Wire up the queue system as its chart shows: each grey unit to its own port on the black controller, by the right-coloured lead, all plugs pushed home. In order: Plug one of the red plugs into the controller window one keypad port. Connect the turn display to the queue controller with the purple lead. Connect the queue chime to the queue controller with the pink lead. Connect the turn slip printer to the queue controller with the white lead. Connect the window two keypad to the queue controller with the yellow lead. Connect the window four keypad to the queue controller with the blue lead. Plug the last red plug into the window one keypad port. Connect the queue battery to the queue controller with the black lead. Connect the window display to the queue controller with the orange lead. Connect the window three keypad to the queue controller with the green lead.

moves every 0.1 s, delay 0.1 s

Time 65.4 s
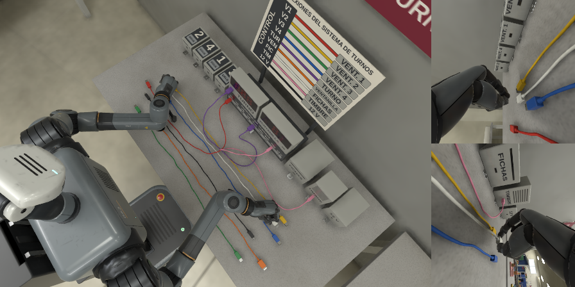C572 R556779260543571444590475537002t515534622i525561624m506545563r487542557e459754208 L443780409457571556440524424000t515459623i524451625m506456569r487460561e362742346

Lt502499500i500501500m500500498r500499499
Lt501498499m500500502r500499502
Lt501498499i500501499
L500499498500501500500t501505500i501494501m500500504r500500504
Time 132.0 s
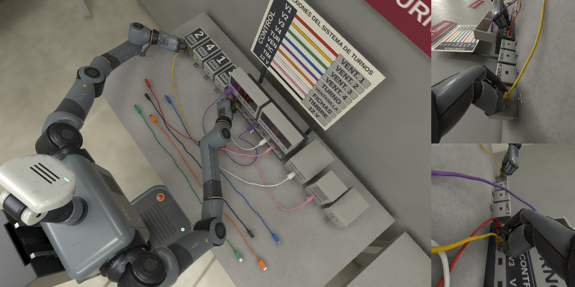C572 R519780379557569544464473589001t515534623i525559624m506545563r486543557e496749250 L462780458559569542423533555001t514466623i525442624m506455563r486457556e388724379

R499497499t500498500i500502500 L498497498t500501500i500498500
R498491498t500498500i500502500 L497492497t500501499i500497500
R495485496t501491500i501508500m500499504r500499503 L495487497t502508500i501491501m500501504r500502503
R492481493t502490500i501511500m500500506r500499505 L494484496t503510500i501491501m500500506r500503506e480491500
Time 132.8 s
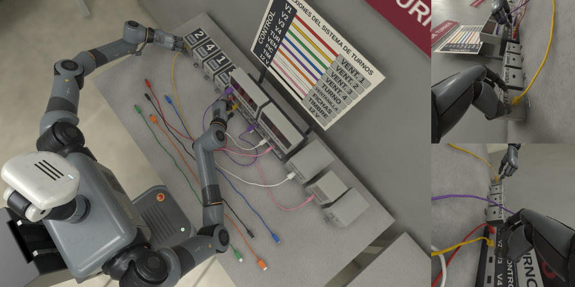C572 R513772371559569542467473590018t516523624i526571625m506545570r487542562e497751242 L458772455557569544421533552019t517478623i526431625m506455570r487459563e369715379

R509499444500518501500r500499503 L483496462500487500500r500500502
R519501444500520501500e485513462 L491499465500485500500m500500502r500500501
R523501445499521500500e487509465 L497500468500483501500m500500501
R525501446499521500500 L498499470500481501500
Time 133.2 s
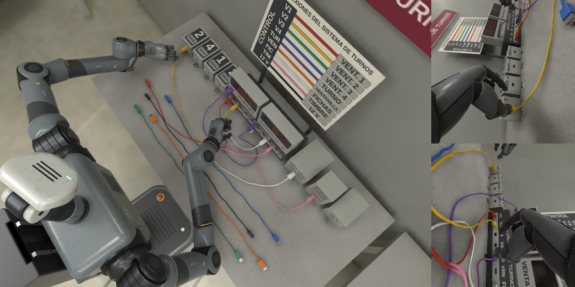C572 R515770347566570527490473596018t516522624i526570625m506544575r487540566e491758225 L450770440547570554412532536019t517478623i526430625m506456574r487460566e347709371

R524501446499520500500 L497498472500480501500
R523500446499520500500 L498497472501479501500
R524501446499520500500 L500497472501479501500
R525501446499521500500 L501498472500480501500
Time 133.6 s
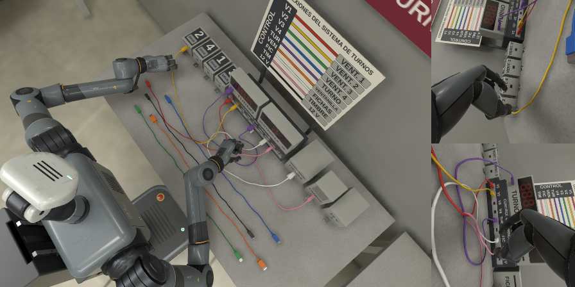C572 R525770323570571506518473595018t516522624i526570625m506544575r487540567e484761211 L449771427528571565405530509019t517478623i526430625m506456575r487460566e337727355

R525501445499521500500e487499476 L501499472500480501500
R524501446499520500500e489497477 L501499472500479502500
R524501446499520499500e489497479 L502498471500479502500
R525501445499521499500 L503499470501480501500
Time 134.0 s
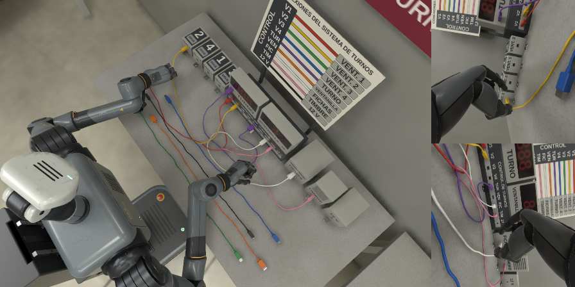C572 R535770299569571485545474585018t516522624i526570625m506544575r487540567e479760200 L447771415506572570406528479019t517478623i526430625m506456575r487460566e343748337

R525501445499521500500 L503500471501480501500
R525501445499520500500 L503500472500480501500e529521478
R525501445499520500500 L503500474500480501500
R525501445499520500500 L504503477500480502500
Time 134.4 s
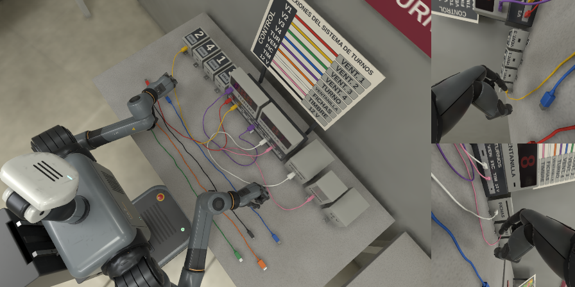C572 R545770275561571465568474569018t516522624i526570625m506544575r487540567e473759192 L446770403483571568416526452019t517478623i526430625m506456575r487460566e354760324

R524503447499520501500e495497491 L505508480500482501500
R524506449499520501500e498498494 L504515482500486501500
R519512459499517500500e497500498 L503519487500490501500
R509519478499511499500e496501502 L503518493500493501500
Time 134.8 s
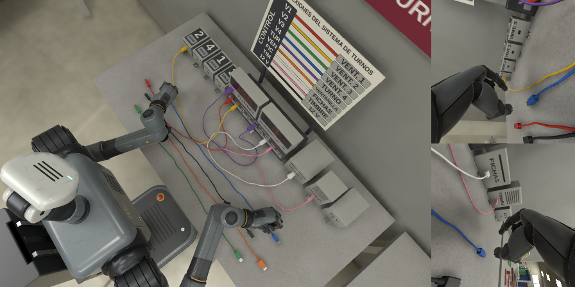C572 R555771251548571449585476546018t516522624i526570625m506544575r487540567e471758187 L446774394465571561432525431019t517478623i526430625m506456575r487460566e366765317

R502519493499505499500 L502514498500496501500
R501511499499502500500 L501508500
R501504500
R500501500 L500501500
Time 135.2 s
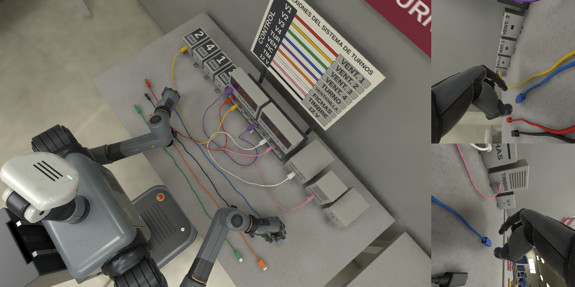C572 R558778245543571443590476537018t516522624i526570625m506544575r487540567e469758188 L446780392459570558436524427019t517478623i526430625m506456575r487460566e368766316

hold
hold
hold
hold
R500506500t501505500i500496500 L500506502500499499500t500495500i500504500
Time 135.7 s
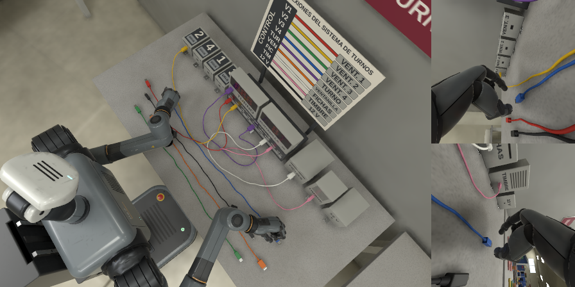C572 R558778245542571443590476537018t516522624i526570625m506544575r487540567e469758188 L446780392460570558436524427019t517478623i526430625m506456575r487460566e368766316

R500512500 L500513504
R500516501500499500500t500505500 L500517504500499500500i500504500
R500516501i500498500 L499517503t500497500
R499514500t500510498i499491498m500500498r500500498 L500515501t501490498i499509498m500500498r500500498
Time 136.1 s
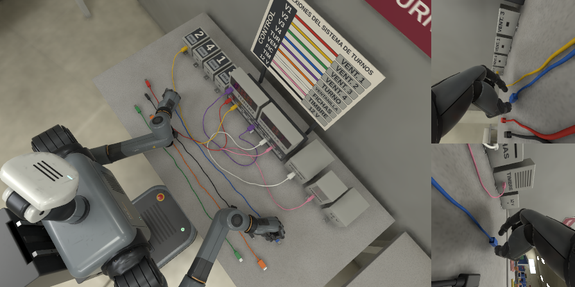C572 R558784246543571444589476538012t517527624i525567625m506544575r487540567e469758188 L446786393459571558438524426012t517474623i525434625m506456575r487460566e368766316

R499510499t500501500i500499500m500501500r500501500 L500512500t500499500i500501500m500499500r500500501
R500505499t501508498i500493498m500500498r500500499 Lt500493498i499508498m500500498r500500499
R501503500t501495501i500504501m500500501r500500501 L500504500t501505501i500496501m500500501r500500501
Rt502493502 Lt502507502
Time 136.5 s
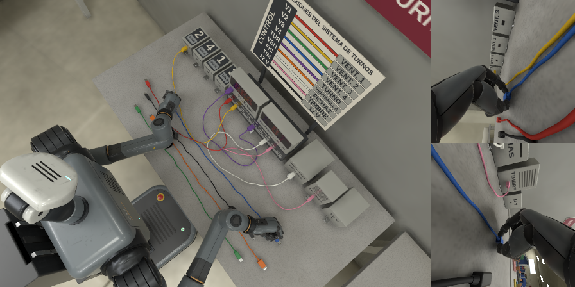C572 R557787245543571444589476538003t515533622i525561624m506544574r487541566e468759188 L446789393459571558438525426003t515467622i525439624m506456574r487460566e368766316

Rt502492502 Lt503508502
Rt503491502 Lt503509503
Rt503499501i500497500 Lt503502502i500503500
Rt502502501 Lt502499501
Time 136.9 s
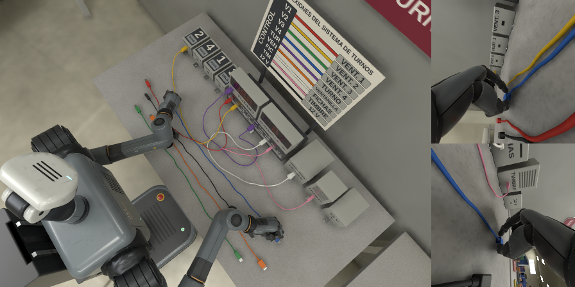C572 R558786246543571444589476538007t515531623i525565625m506544575r487540566e468759188 L446789394459570558438525426006t515468623i525435625m506456575r487460566e368766316

Ri500496500 L499503500t502497501i499504500
Rt502503500i500496500 Lt502497500i500504500
Rt502503500i500496500 Lt502497500i500504500
Rt502504500i500501500 Lt503495498i500505498
Rt502505499i499494498 Lt504486495i499514494m500500497r500500498
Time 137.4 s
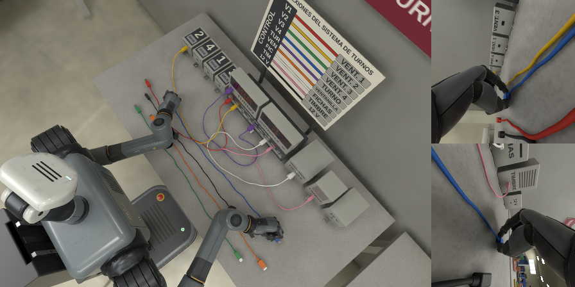C572 R558786246543571444589476538003t515533623i525561625m506544575r487540566e468759188 L446789393459571558438525426002t515466623i525439625m506456575r487460566e368766315

Rt503514495i499486494m500500497r500500497 Lt505478491i498521490r500500497
Rt504521491i498477490 Lt505478491i498522490m500500497
Rt504521491i498476489m500500497r500500497 Lt505479492m500500497r500500497
Rm500500497r500500497 Li498521491m500500497r500500497
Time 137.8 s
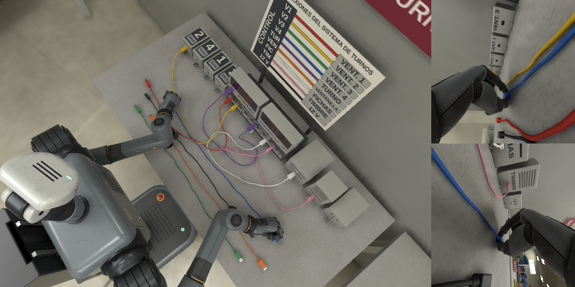C572 R558787246543571444589475538000t515537622i525561624m506544572r487540564e468759188 L446789393459571558438525426000t514463622i525440624m506456572r487460564e368766315

Rt505518493i498477490m500500497r500500497 Lm500500497
Rt506518493m500500497 Lm500500497r500500497
Rm500500497r500500497
R500502499 L500501500m500500497r500499497
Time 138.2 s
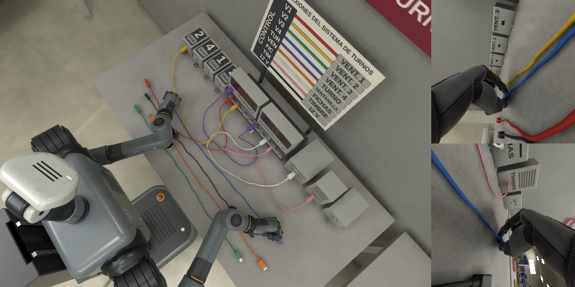C572 R558787246543571444589475538000t513538622i525561624m506544569r487540561e468759188 L446789393459571558438525426000t513463622i525441624m506456568r487460561e368766315

R500499499t507518493m500500497r500501497 L500498500
R500495499 L500494500t507480492m500500497r500499498
R500489500m500500497r500501498 L500488500t507484494i499517493r500499498
R500485500t506511496i499484494r500501499 L499485500t506491497i499510496m500499498
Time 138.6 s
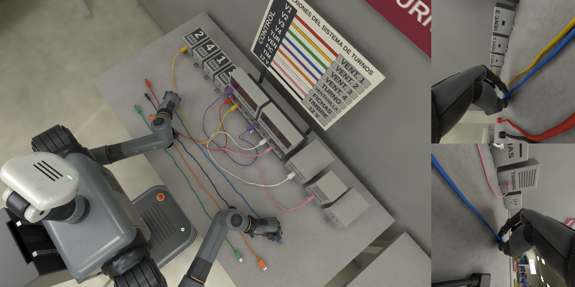C572 R558786245543571444589476538000t513538622i525560624m506544566r487541558e468759188 L446788393459571558438524426000t513463622i525441624m506456565r487459558e368766315

R500485500t505506499i499490497m500501498r500501499 L499485500t505493498i499508497r500499499
R500487500r500501499 L500488501
Rt504508498 L500493501t503491498
hold
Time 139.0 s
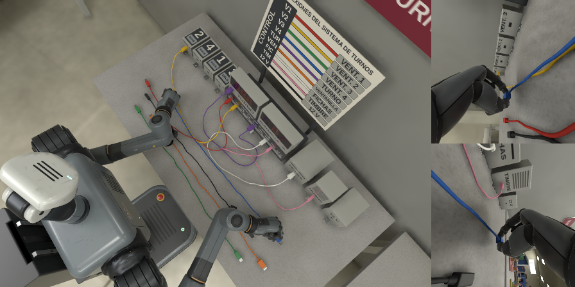C572 R558780245543571444589476538001t515535623i525560624m506545563r486542557e468758188 L446782393459571558437524426001t516465623i525440624m506455563r486457556e369766316

hold
hold
R497490504500498500500e504498498 L498492502499503500500
R493480511500496500500 L496484505499507499500e488497507
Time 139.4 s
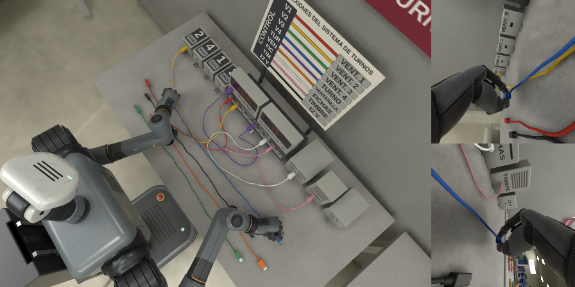C572 R558779245543571444589476538001t516535623i525560625m506545563r486543556e468758188 L446782394459571558438524426001t516465623i525440624m506455563r486457556e369766316

R487477525500490500500 L497477511499511499500e485495512
R481481538500485500500 L499476517498515499500e484493516
R480489548501481500500 L501483518498518500500t502490497i499510497
R480496553501478500500 L503492516498521500500t502487496i499513496
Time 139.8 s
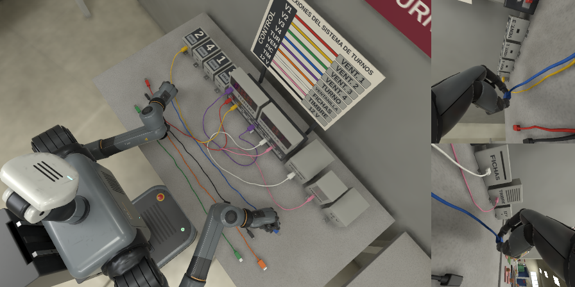C572 R553771256550571450583476550001t516535623i525560625m506545563r486543556e471758189 L446773398470573562427524436001t516465623i525440624m506455563r486457556e363764320

R479499554500477500500t503512496i499488496 L505497516498522500500t503485494i499515494
R479500554501477500500t503515495i499486494e513500509 L507498518498523500500t504483494i499517493
R479500554501477500500t503517494i499484493e515499510 L508500521498523500500t504481492i498519491
R479501555501477500500t504519493i499481492e515499513 L508501522498523500500t505479491i498521490
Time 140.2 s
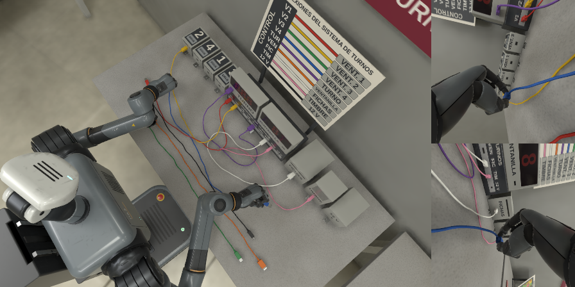C572 R544770280564571470562476574001t515535623i525559625m506545563r486543556e475759193 L449770406490574566410521462000t514464622i525440624m506455563r486457556e353758330

R480500555501477500500t505521492i498480491e516500516 L508501522498523500500t505479492
R480500555501477500500t506522491i498479490e518499518 L508501523498523499500
R480500554501477501500 L508501523498523499500t507480492
R481500553501477501500 L509501522498523500500
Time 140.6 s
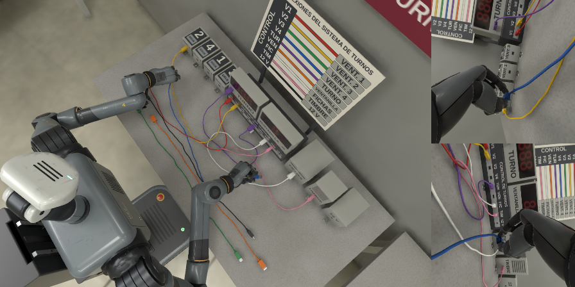C572 R535770304571570493534475591000t513536622i525559624m506545563r486543556e482759200 L453770415513576564402521494000t512463622i525441624m506455563r486457556e344744346

R483500548501479501500 L508501520497520500500
R485500542501482500500 L508501516497518500500
R488500536501484500500 L509503511498516500500
R492500525501489501500 L509503506499512500500
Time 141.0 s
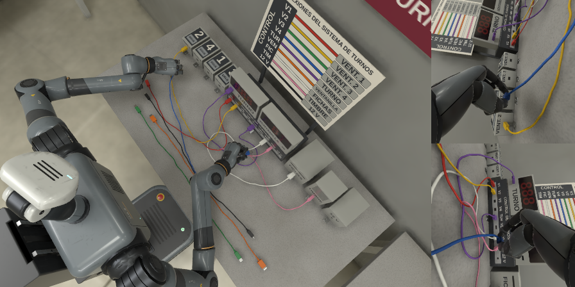C572 R527770326570570514505475597000t513537622i525559624m506545563r486543556e490758209 L458770423531578554405522524000t512463622i525441624m506455563r486457556e343716366

R495501516501493501500 L502501506499507501500
R496500512501494501500t507516494i498483492 L494498510500504501500t508480492e521454513
R496500512500494500500t507509497i499490496 L493496511500503500500e515471507
R495499512500495500500t507508498i499491497 L498500504499505500500t509481493e514484506
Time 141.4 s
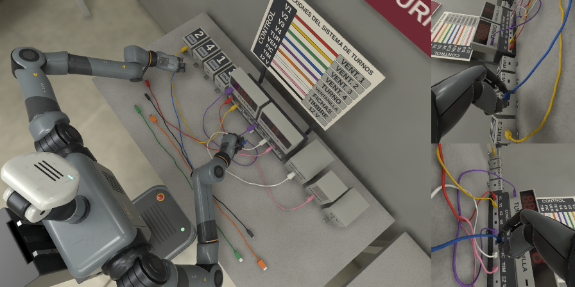C572 R525770335567570524493475596000t513536622i525559624m506545563r486543556e493756214 L460770427538578551409521535000t512463622i525441624m506455563r486457556e354692376

R495499512500495500500 L500501503499505500500t508487496i499513495e512490505
R496500513501494500500t504509498i499491497 L501501503499505500500t507493498i499508497
R497501512501495501500 L501502503499505501500
R496500520500492501500 L505503508500508499500
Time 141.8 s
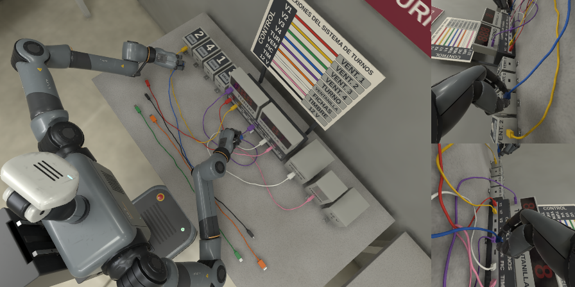C572 R523770341565570529484475595001t517534623i525560624m506545563r486543556e496755217 L460769429541578547412522541000t515464623i525440624m506455563r486457556e358687378

R496501535500486500500 L513505517503511496500
R502503539500485500500t502511496i499489496 L517506520505511495500t502490497i499511496
R512505528500490500500t502514495i499487495 L516506516504508495500t502487496i499513495
R514503514501495500500t502516494i499485494 L511503509503505496500t501489497i499511496
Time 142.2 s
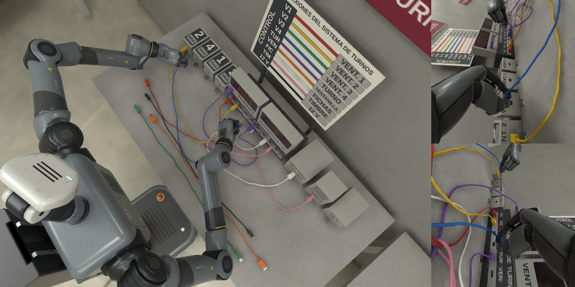C572 R521771354559570539469475592001t516535623i525560624m506545563r486543556e502750226 L464771435551574543419524554001t517465623i525440624m506455563r486457556e366692381

R508501504t503518494i498482493 Lt502491498i499509497
R502500500t504515495i499484494 L500499500501501499500
R500499500t504508498i499491497
R501500501
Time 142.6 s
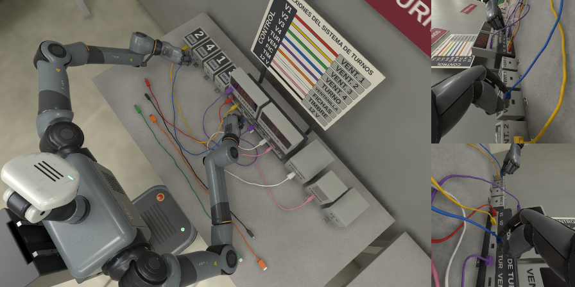C572 R525772358557570543465474590000t514536623i525559624m506545563r486543556e505748228 L468772437556571543423525558001t516465623i525440624m506455563r486457556e370696382

hold
hold
L500499499
hold
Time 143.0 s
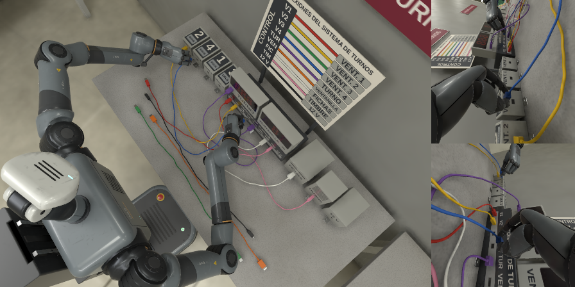C572 R526772358557570543465474590001t515535623i525560625m506545563r486543556e505748229 L468772438556571543423525559001t516465623i525440624m506455563r486457556e370696382

hold
hold
R500505500 L501505500
R501511499 L501511501t501491497
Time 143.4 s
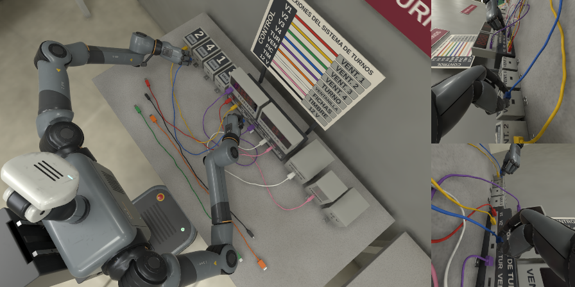C572 R525772358557570543465474590001t515535623i525560625m506545563r486543556e505748229 L468772438556571543423525558001t516465623i525440624m506455563r486457556e370696382

R502514500 L501513501
R502514500 L501512502
R502510501 L503510502
R502506502 L504506501
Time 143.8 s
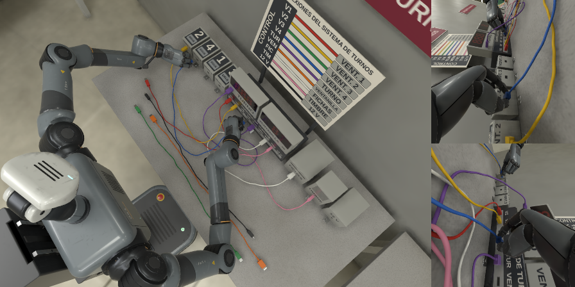C572 R526778358557570542465474590001t515535623i525560625m506545563r486543556e503750229 L468778438556571543423525558001t515464623i525440624m506455563r486457556e372699383

R502503503 L504503501
R502502504 L504501501
hold
hold
